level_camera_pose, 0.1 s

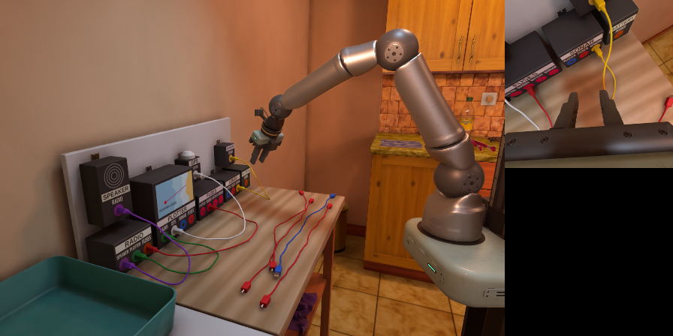R 15 274 1130, -33 86 39, 77 1 64, 31. Base. Camera 454, 0 26 97, 100 1 0
R504569532467586539577501564031 B500500500

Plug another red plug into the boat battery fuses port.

R517574540474586543586500551031
